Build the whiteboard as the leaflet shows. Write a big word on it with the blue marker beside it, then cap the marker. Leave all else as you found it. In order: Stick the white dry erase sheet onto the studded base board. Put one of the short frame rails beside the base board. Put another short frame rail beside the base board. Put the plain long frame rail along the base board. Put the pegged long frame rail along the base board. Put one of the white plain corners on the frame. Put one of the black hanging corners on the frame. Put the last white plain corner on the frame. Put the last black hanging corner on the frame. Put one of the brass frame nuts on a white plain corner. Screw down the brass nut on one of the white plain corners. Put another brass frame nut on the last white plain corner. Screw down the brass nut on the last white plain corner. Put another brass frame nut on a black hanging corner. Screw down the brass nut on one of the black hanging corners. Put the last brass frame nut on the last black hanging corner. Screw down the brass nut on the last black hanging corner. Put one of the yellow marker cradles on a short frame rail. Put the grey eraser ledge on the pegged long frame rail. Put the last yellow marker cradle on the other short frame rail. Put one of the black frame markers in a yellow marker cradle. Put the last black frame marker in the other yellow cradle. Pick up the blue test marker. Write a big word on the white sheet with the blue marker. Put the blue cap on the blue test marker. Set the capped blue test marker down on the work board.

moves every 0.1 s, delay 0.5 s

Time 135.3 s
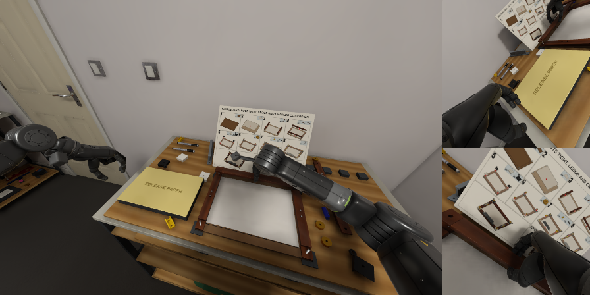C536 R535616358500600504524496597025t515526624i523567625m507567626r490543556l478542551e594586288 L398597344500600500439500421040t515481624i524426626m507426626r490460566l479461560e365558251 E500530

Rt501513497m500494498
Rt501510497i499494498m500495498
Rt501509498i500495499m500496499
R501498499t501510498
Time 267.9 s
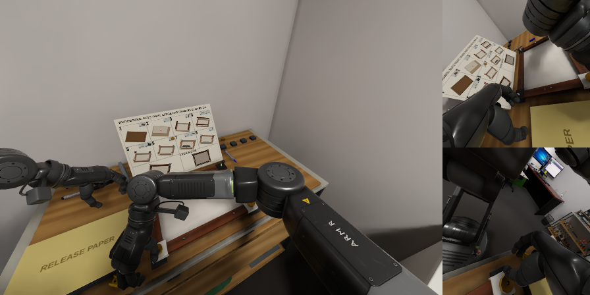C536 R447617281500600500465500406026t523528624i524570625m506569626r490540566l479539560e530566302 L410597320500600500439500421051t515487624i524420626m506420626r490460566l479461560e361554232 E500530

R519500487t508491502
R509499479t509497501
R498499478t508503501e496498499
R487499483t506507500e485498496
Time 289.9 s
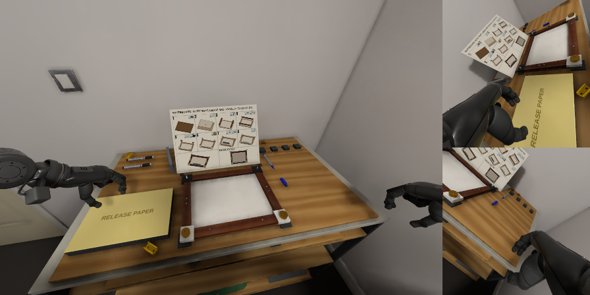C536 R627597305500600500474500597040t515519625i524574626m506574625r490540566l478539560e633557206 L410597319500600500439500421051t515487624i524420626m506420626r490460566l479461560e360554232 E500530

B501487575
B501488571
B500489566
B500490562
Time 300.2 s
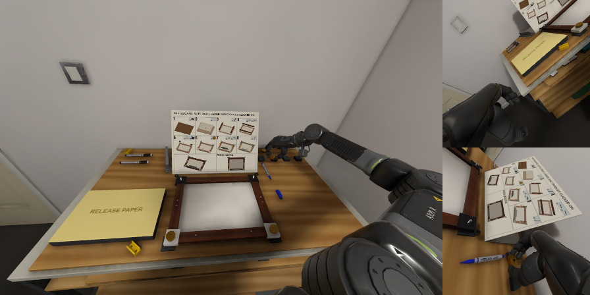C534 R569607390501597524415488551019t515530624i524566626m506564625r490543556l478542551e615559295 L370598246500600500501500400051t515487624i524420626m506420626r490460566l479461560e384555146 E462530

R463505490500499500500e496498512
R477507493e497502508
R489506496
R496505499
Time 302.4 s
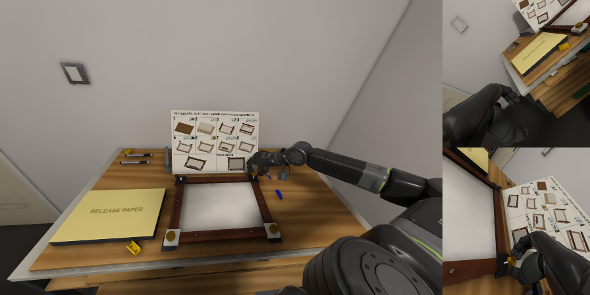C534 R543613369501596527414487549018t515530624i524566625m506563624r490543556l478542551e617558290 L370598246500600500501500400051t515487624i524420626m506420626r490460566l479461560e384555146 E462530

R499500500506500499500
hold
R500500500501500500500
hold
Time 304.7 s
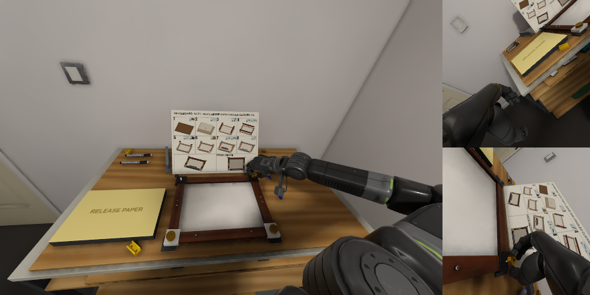C534 R543616369504590543413482547018t515530624i524566625m506562624r490543556l478542551e618558288 L370598246500600500501500400051t515487624i524420626m506420626r490460566l479461560e384555146 E462530

hold
R500501501t501512497i498490498m500498500r500500501l501499501
R500502501t502520493i498487496m500494497
Rt501510497i499493498m500497498
Rt500499500i500501500m500500501r500500499l500501499
Ri500502500m500501501
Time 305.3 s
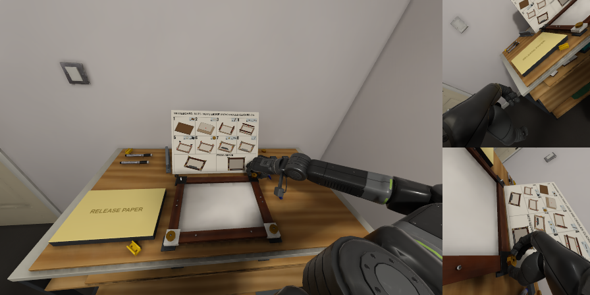C534 R543616369504590543413482547019t516530624i524566625m506562624r490543556l478542551e618558288 L370598246500600500501500400051t515487624i524420626m506420626r490460566l479461560e384555147 E462530

Rt500498500i500502500m500502501
Rt501498500i500502500m500504500
Rt501497500i500503500m500505500
Rm500505501
Rt500498500
Rm500503501r500499502l500500502
Rt499499500r500498506l501498505
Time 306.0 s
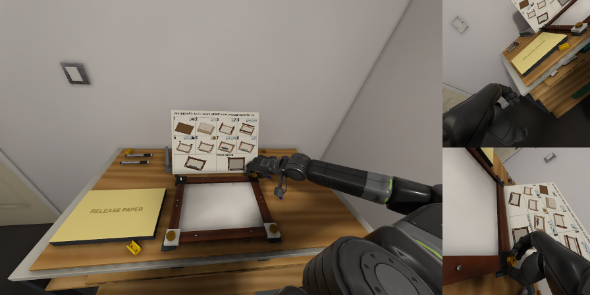C534 R543617369504590544413482547022t515528624i524567626m506562624r490542556l478542551e618558288 L370598246500600500501500400051t515487624i524420626m506420626r490460566l479461560e384555147 E462530

R499500500499500500500t499499500r500499505l501497506
R499500501497500500500r500499503l500499503
R500500502492500500500r500500502l500500502
R500499503488499501500r500500502l500500502
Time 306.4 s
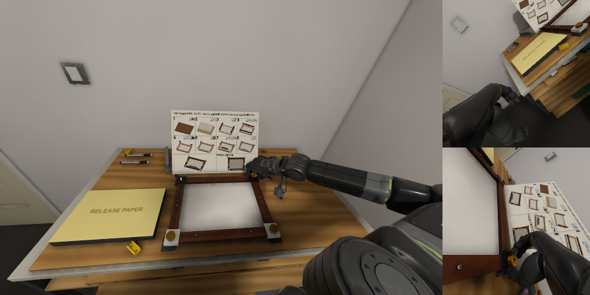C534 R543617369504590543413482547028t516525624i524570626m506568625r490542556l478542551e618558288 L370598246500600500501500400051t515487624i524420626m506420626r490460566l479461560e384555146 E462530

R500499503485499501500r500500502
R500500503483499501500r500500502l500500502
R500500503482498502500r500500502l500500501
R499500503483498502500r500500502
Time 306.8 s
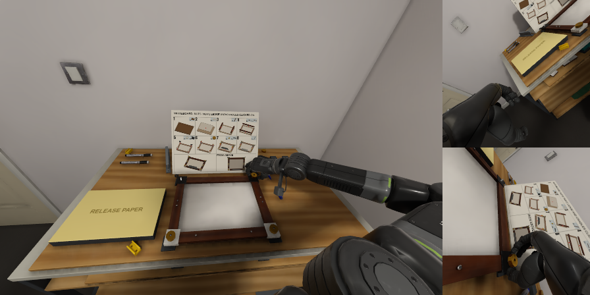C534 R543617369504591540413483547030t515525624i524570626m506569625r490541561l478540556e618558288 L370598246500600500501500400051t515487624i524420626m506420626r490460566l479461560e384555146 E462530

R499499502486499502500r500500502l501499501
R499499501490499501500
R500499501494500500500
R500499501497500500500
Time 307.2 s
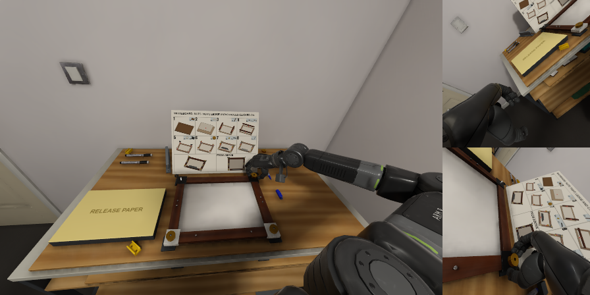C534 R543618369502599516413494548030t515525624i524570626m506569625r490541564l478540558e615556295 L370598246500600500501500400051t515487624i524420626m506420626r490460566l479461560e384555146 E462530

R498500501
R495501502
R490501500
R485500494
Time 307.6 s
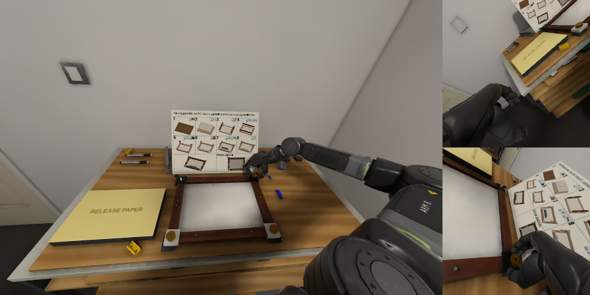C534 R543618369500600501412500548030t515525624i524570626m506569625r490540566l479539559e612556300 L370598246500600500501500400051t515487624i524420626m506420626r490460566l479461560e384555146 E462530

R480499494t501501500
R478499502
R481499512t502505500
R490499520t500507500
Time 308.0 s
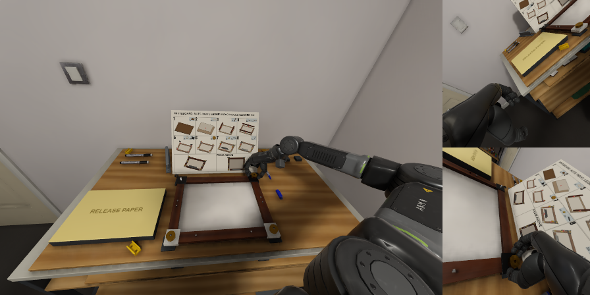C534 R542618370500600500412500548030t515524624i524570626m506569625r490540566l479539559e612556301 L370598246500600500501500400051t515487624i524420626m506420626r490460566l479461560e384555146 E462530

R501499522t497508500
R512500520t493506499
R520501511t491500500
R523501499t492496500
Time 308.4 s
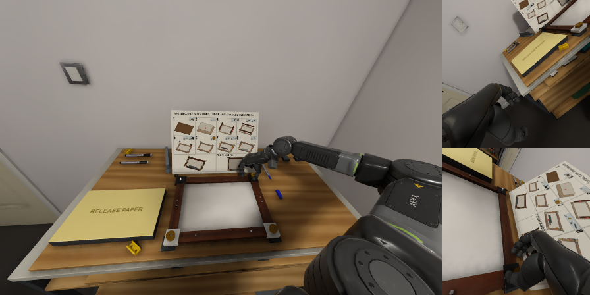C534 R535618369500600499412500548036t517519625i524570626m506569625r490540566l479539559e610556304 L370598246500600500501500400051t515487624i524420626m506420626r490460566l479461560e384555147 E462530

R520501488t494493501
R511501480t498491501
R499499479t501492501
R488499482t504495501
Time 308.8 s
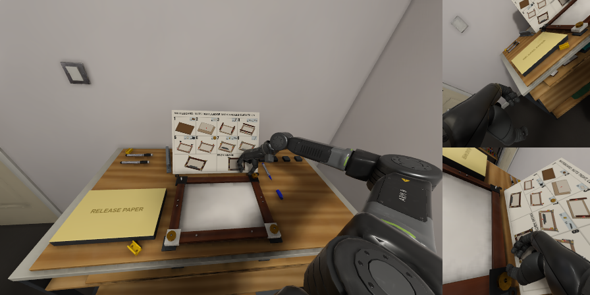C534 R537618377500600500412500548022t517532623i524570626m506569625r490540566l479539559e607556308 L370598246500600500501500400051t515487624i524420626m506420626r490460566l479461560e385555146 E462530

R481499492t504498500
R478499503t504501500
R482499512t504504500
R490499520t502508499
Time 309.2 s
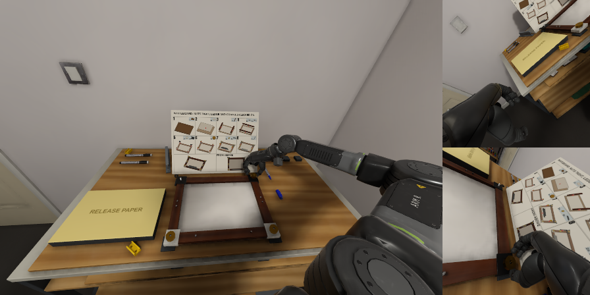C534 R541618371500600500412500548031t510523624i524570626m506569625r490540566l479539559e611556302 L370598246500600500501500400051t515487624i524420626m506420626r490460566l479461560e384555146 E462530

R501499522t498510499
R512499521t493510499
R520500513
R524502501t490498500
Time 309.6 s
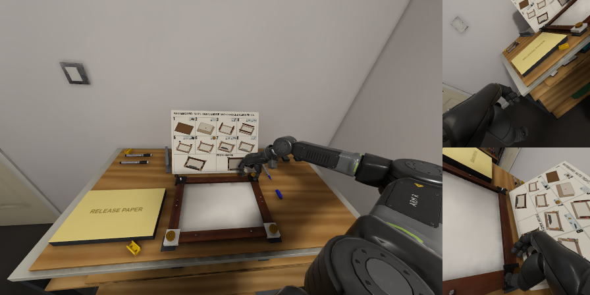C534 R534618370500600499412500548039t518515625i524570626m506569625r490540566l479539559e608556306 L370598246500600500501500400051t515487624i524420626m506420626r490460566l479461560e384555147 E462530

R521502489t492493501e513501483
R513501480t496490501e513503483
R500500478t500489502
R488499481t503492501
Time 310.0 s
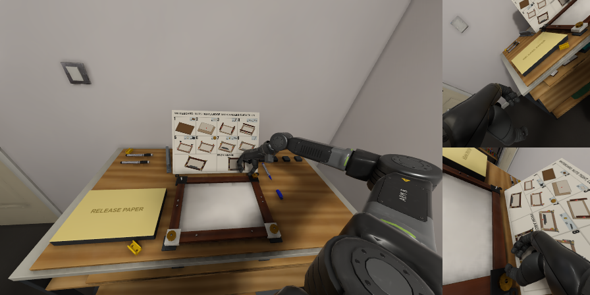C534 R536617376500600500412500548023t520531623i524570626m506569625r490540566l479539559e607556309 L370598246500600500501500400051t515487624i524420626m506420626r490460566l479461560e385555146 E462530

R481500490t506496501
R478499501t508501501
R481499512t507505500
R489499520t505510500
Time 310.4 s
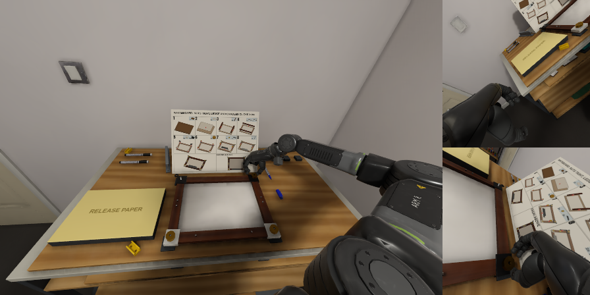C534 R541618371500600500412500548031t507524624i524570626m506569625r490540566l479539559e611556302 L370597246500600500501500400051t515487624i524420626m506420626r490460566l479461560e384555146 E462530

R500499522t500512499
R512499521t494512499
R521500513t492507499
R524501501t490500500
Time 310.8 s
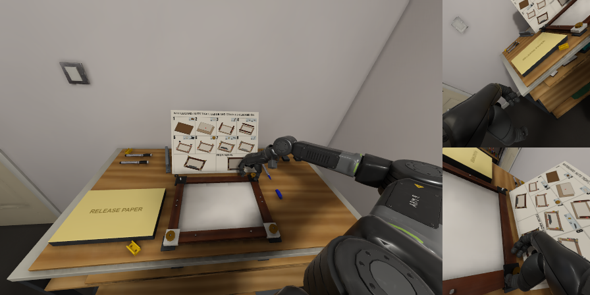C534 R534618370500600499412500548041t517513625i524570626m506569625r490540566l479539559e609556306 L370598246500600500501500400051t515487624i524420626m506420626r490460566l479461560e384555147 E462530

R520502489t492494501
R512501480t494490502
R501501478t498488502
R489501480t503488502
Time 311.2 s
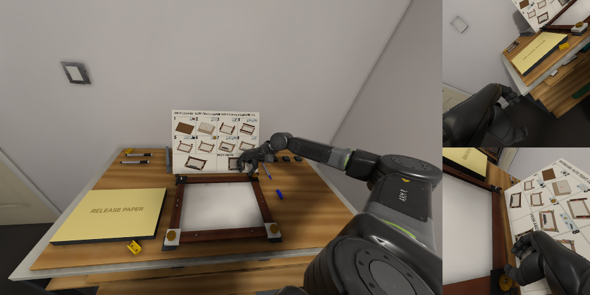C534 R536617376500600500412500548024t522531623i524570626m506569625r490540566l479539559e607556309 L370598246500600500501500400051t515487624i524420626m506420626r490460566l479461560e385555146 E462530

R481500489t508494501
R477499500t510500501
R480499511t509505500
R489499520t505509500
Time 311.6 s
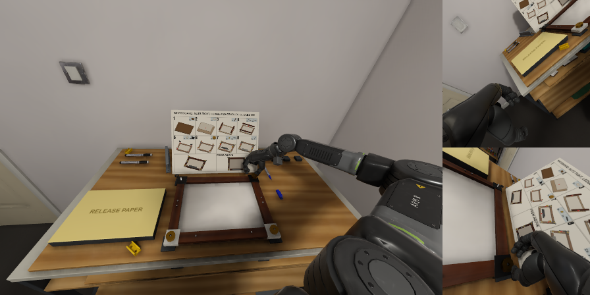C534 R541618371500600500412500548029t506526623i524570626m506569625r490540566l479539559e611556302 L370598246500600500501500400051t515487624i524420626m506420626r490460566l479461560e384555146 E462530

R501499522t500512499
R512499520t495512499
R521500513t493506499
R524502501t490499500
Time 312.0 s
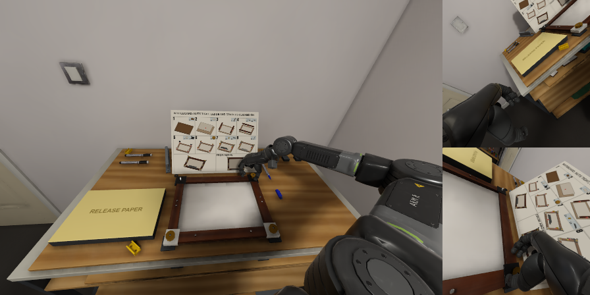C534 R534618370500600500412500548041t517513625i524570626m506569625r490540566l479539559e608556306 L370598246500600500501500400051t515487624i524420626m506420626r490460566l479461560e384555147 E462530

R521502489t491494501
R512501480t493490502
R507501480t498487503e511502485
R505501485t503488502
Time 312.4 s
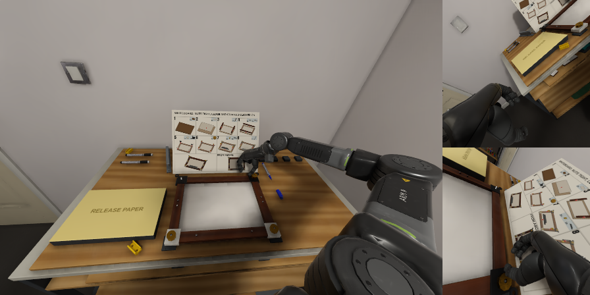C534 R536617376500600500412500548024t522530623i524570626m506569625r490540566l479539559e607556309 L370598246500600500501500400051t515487624i524420626m506420626r490460566l479461560e385555146 E462530

R504500493t506493501
Rt504499500
Rt503502500
Rt502503500
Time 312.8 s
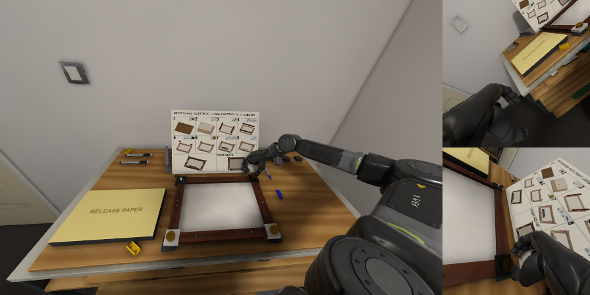C534 R542618371500600500412500548028t507526624i524570626m506569625r490540566l479539559e611556302 L370598246500600500501500400051t515487624i524420626m506420626r490460566l479461560e384555146 E462530

hold
R499499500
R497498501
R493498502
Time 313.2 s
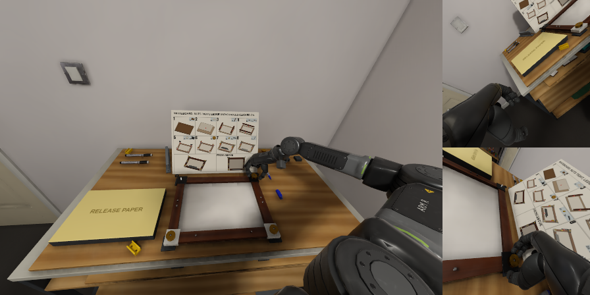C534 R543618370500600500412500548034t513521624i524570626m506569625r490540566l479539559e612556300 L370598246500600500501500400051t515487624i524420626m506420626r490460566l479461560e384555146 E462530

R487499498
R483500493
R479499497t502504500
R478499506t502507499
R484499516t501509499
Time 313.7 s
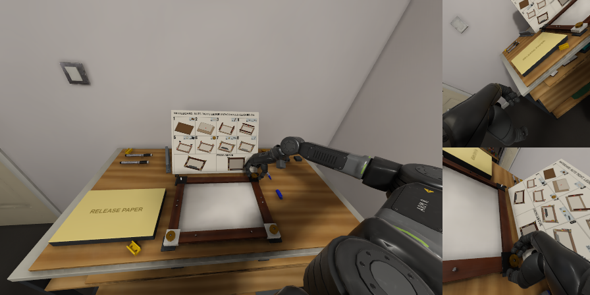C534 R542618370500600500412500548031t515523624i524570626m506569625r490540566l479539559e611556301 L370598246500600500501500400051t515487624i524420626m506420626r490460566l479461560e384555146 E462530

R494499522t499510499
R507499522t496508499
R517500516t493503499
R521501504t495499500
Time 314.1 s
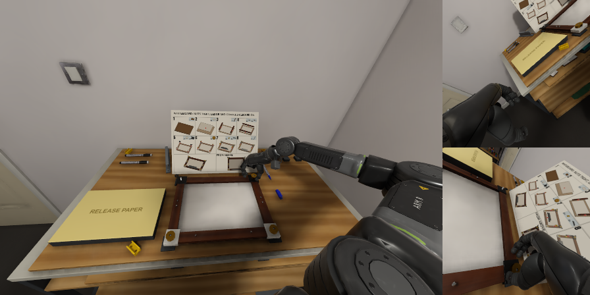C534 R536618369500600500412500548037t516518625i524570626m506569625r490540566l479539559e609556305 L370598246500600500501500400051t515487624i524420626m506420626r490460566l479461560e384555147 E462530

R521500493t496496500
R513499484t500494501
R504499479t502493501
R492499480t504494501
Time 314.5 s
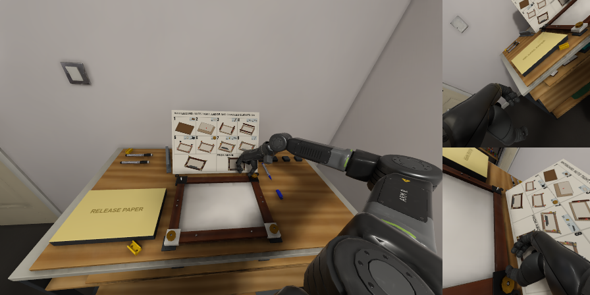C534 R534618375500600500412500548026t518529624i524570626m506569625r490540566l479539559e607556309 L370598246500600500501500400051t515487624i524420626m506420626r490460566l479461560e385555146 E462530

R483499485t506497501
R479499497
R479499507t503502500
R486499516t501504500
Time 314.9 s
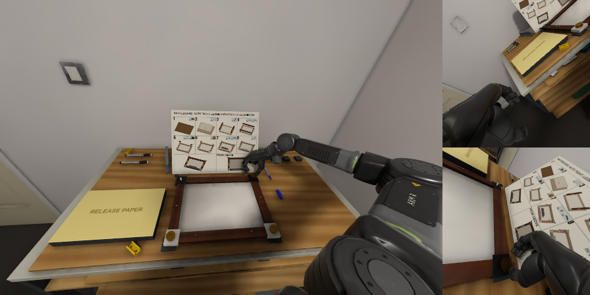C534 R541618374500600500412500548027t511528623i524570626m506569625r490540566l479539559e610556304 L370598246500600500501500400051t515487624i524420626m506420626r490460566l479461560e384555146 E462530

R496500521t499505500
R507500521t496506499
R517500517
R523500508
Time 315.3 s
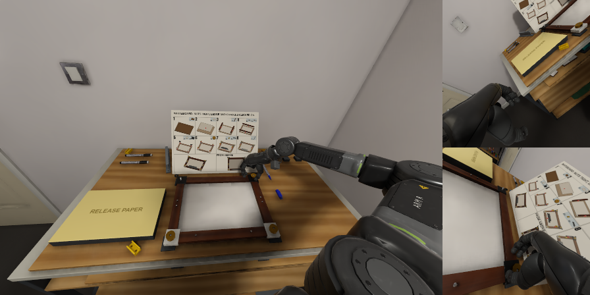C534 R537618368500600500412500548035t516519625i524570626m506569625r490540566l479539559e610556304 L370598246500600500501500400051t515487624i524420626m506420626r490460566l479461560e384555147 E462530

R523502495t489495501
R517501484t491491501
R509501478t495488502e513501482
R505500482t500490502e509503486
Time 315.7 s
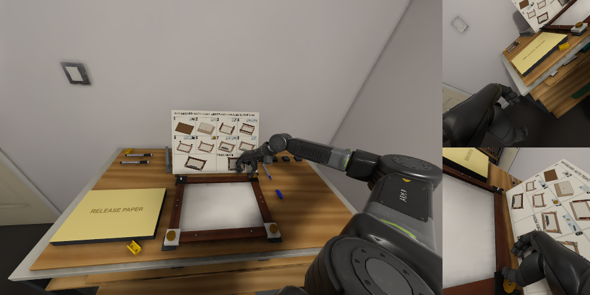C534 R534618376500600499412500548026t526528624i524570626m506569625r490540566l479539559e607556309 L370598246500600500501500400051t515487624i524420626m506420626r490460566l479461560e385555147 E462530

R504500490t504494501
R504500497t505499501
Rt505502500
Rt503503500
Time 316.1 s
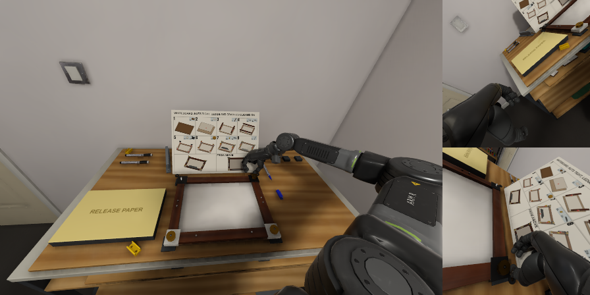C534 R542618373500600500412500548026t508528623i524570626m506569625r490540566l479539559e611556302 L370598246500600500501500400051t515487624i524420626m506420626r490460566l479461560e384555146 E462530

hold
Rt501502500
Rt501506500i500494500m500495500
hold
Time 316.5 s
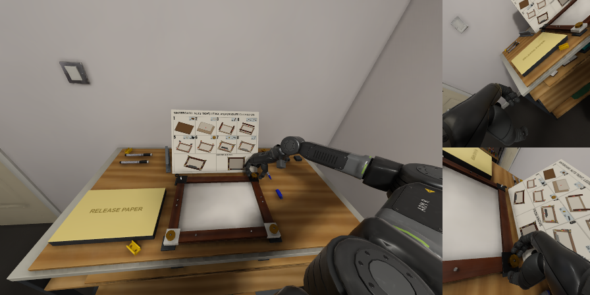C534 R543618369500600500412500548034t513521625i524570626m506569625r490540566l479539559e612556300 L370597246500600500501500400051t515487624i524420626m506420626r490460566l479461560e384555146 E462530

Rt500506500i500494500m500495500
Rt500504499i499497499m500498499
Rt501515495i498492497m500493497r500500498l500500498
Rt503526489i498487495m500488494r500500497
R500499500500508500500t503530488i498484495m500486494l501500497
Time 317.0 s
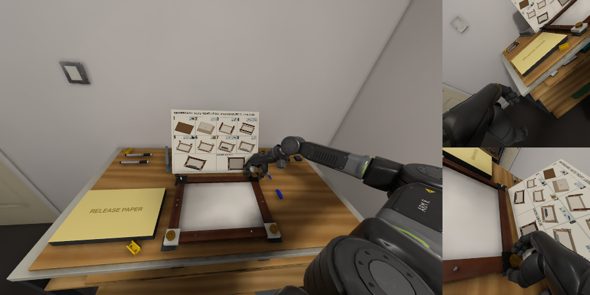C534 R543618369500600500412500548026t515526625i524568626m506567625r490540566l479539559e612556300 L370597246500600500501500400051t515487624i524420626m506420626r490460566l479461560e384555146 E462530

R499499500500521500500t503532486i497483494m499485493r500500497
R499499500500531500500t504533485i496482493m499484493r500500497l501501498
R499499500500536500500t506531486i497484494m499485493l500500498
R500499500500537500500t508529488i497485495m500486494r500500497l500500498
R500499501500537500500t509526490i498487496m500487495l500500498
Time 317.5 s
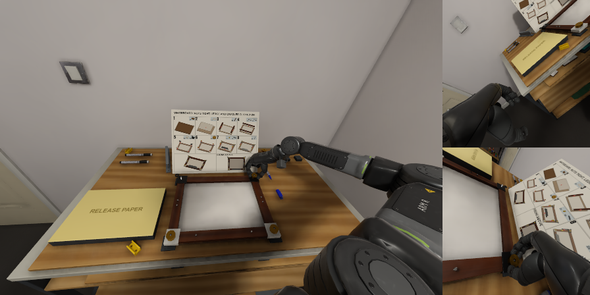C534 R543618369500600500412500548019t515531624i524565625m506565625r490540564l479539558e612556300 L370597246500600500501500400051t515487624i524420626m506420626r490460566l479461560e384555146 E462530

R500499501500540499500t510523491i497488496m500487495r500501497l500501498
R499499501500544499500t510520493i497489497m500489496l500501498
R499499500501547500500t511518494i497490497m499491497r500501498l500501498
R498499500500549500500t512517495i498491497
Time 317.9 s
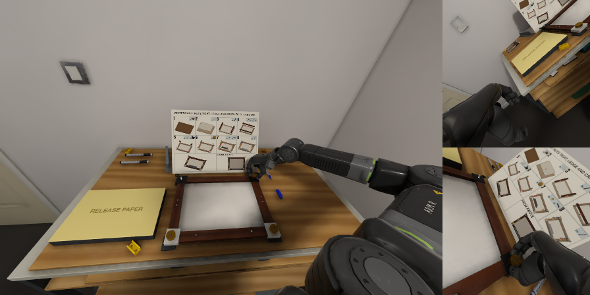C534 R543618369500600499441500581017t511532623i525563625m506565624r490540561l479540555e614554298 L370597246500600500501500400051t515487624i524420626m506420626r490460566l479461560e384555146 E462530

R498499501500551500500t513516495m499492497r499501499l500501499
R497499501500551500500t515514495i498492497m500494497r499501499e465505540
R497499501499551499500t516513496m500497499
R496498501499550499500t517514496i497490497r500501499
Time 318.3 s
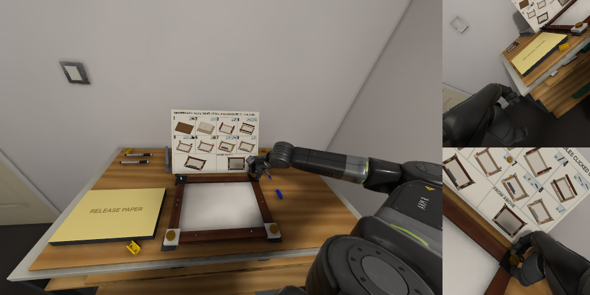C534 R543618369500600500495500600017t509532623i524563625m507564624r490541558l479540552e609555304 L370597246500600500501500400051t515487624i524420626m506420626r490460566l479461560e384555146 E462530

R495498502500537500500t509518494m500496498e471499524
R495498503500521500500t509519494i498489497e483499513
Rt508518494e492498506
Rt510516495i498489497m500497499
